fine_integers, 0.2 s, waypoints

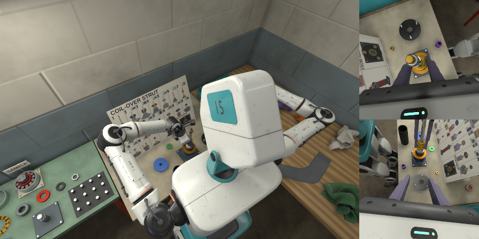R 357 -315 1032, 7 57 -82, 99 -12 0, 56. L 376 -97 921, -4 -42 -91, -100 9 0, 42. Base. Camera -60 246 1856, 52 -31 -80, -50 -87 2
35681,-31502,103152,-19998,-17710,-6262,5629,37561,-9706,92074,18784,-20605,4166,4242,0,0,0

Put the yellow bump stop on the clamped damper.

35697,-31508,103149,-19996,-17709,-6262,5629,37557,-9725,91975,18795,-20634,4143,7742,0,-1,0
